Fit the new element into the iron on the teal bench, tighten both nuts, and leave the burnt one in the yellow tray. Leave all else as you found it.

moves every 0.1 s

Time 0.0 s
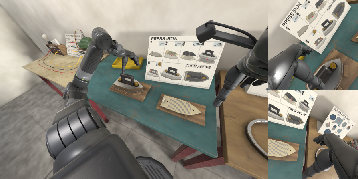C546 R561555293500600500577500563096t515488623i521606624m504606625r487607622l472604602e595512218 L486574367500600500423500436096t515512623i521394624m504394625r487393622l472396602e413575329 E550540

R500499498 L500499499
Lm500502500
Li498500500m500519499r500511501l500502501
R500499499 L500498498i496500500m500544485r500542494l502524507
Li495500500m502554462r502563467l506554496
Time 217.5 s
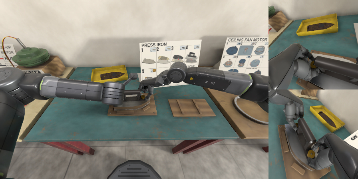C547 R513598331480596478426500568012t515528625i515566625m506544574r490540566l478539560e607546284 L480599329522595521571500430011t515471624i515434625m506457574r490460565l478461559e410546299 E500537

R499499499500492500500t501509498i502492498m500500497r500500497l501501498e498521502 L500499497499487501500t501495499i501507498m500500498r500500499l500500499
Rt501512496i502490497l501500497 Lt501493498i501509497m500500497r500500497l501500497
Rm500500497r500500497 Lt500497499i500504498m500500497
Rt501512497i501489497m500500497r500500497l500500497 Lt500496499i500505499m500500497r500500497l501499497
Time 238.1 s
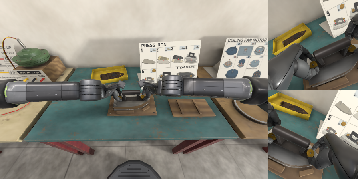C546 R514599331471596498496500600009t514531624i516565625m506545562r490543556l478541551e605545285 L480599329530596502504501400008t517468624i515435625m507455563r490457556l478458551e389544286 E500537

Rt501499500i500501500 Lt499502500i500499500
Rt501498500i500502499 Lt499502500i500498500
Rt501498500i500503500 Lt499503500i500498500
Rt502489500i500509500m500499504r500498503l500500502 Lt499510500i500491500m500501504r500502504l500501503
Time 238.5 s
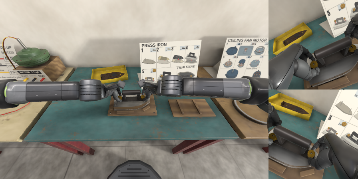C546 R514599331471596498496500600013t513528624i516567625m506545562r490543556l478541551e605545286 L480599329529596502504500400013t516471624i515432626m507455563r490457556l478458551e389544286 E500537

Rt502488500m500498507r500497504l500499503 Li500492500m500502507
Rt501493500i499505500m500498507r500498506l501498506 Lt499507500i500496500m500502508r500502507l501502506
Ri499500500m500500506l500499503 Lm500500506
R501494499m500500505 L499493499m500500504r500500504l500500503
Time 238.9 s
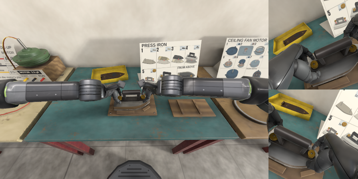C546 R514599331471596498496500600026t515519624i515575625m506543571r490540562l479540556e605545286 L480599329530596502504500400024t515480624i515425626m507457572r490460563l479461557e389544286 E500537

R503484499r500500502l500500502 L496484499r500500502l500500502
R509473499t500494500i500506500m500500502r500500502 L490473498t500506500i500495500r500500502
R517464498t500489500i500512500r500500502 L482464497t500511500i500489500
R527462496t500487500i500514500r500500502l500500502 L473462495t500514500i500486500m500500501r500500501l501500501
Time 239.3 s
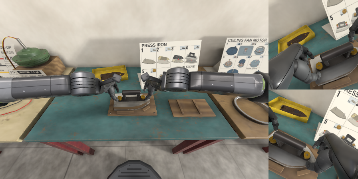C546 R517590331471596498496500600033t515513624i515580625m506543574r490540565l478540558e609541282 L476590329530596502504500400032t515486624i515420626m507457574r490459565l478461559e386540282 E500537

R537466494 L463467493e473488466
R544473493 L457473492
R547475493l501499501 L454475492
R545476493 L455476493
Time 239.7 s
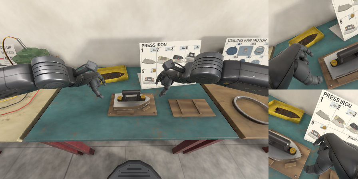C546 R534578328471596499496500600047t515505624i515589625m506543574r490540566l478539560e621538269 L459578327530595502504501400047t515496624i515411626m507457574r490459566l479461559e374537267 E500537

R543476494 L456477493
R537480495e517498470 L463480494
R528485496 L473485495
R517491497 L484491497
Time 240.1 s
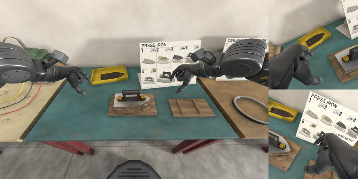C546 R549570326471596498495500600047t515504624i515589625m506543574r490540566l479539560e628538256 L444570325530595502504501400047t515496624i515411626m507457574r490459566l479461559e367539254 E500537

R507496499 L493496498
hold
hold
hold
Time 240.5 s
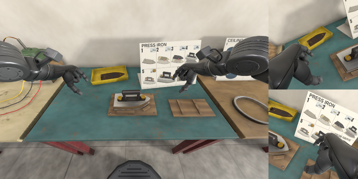C546 R551569326471596498495500600047t515504624i515589625m506543574r490540566l479539560e629538254 L442569325530596502504500400047t515496624i515411626m507457574r490459566l479461559e366540252 E500537

hold
hold
hold
hold
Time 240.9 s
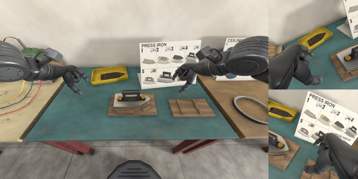C546 R551569326471596498495500600047t515504624i515589625m506543574r490540566l479539560e628538255 L442569325529596502504500400047t515496624i515411626m507457574r490459566l479461559e366540253 E500537

hold
hold
hold
hold
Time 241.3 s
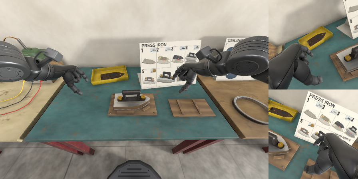C546 R551569326471596498495500600047t515504624i515589625m506543574r490540566l479539560e628538255 L442569325529596502504500400047t515496624i515411626m507457574r490459566l479461559e366540252 E500537

done
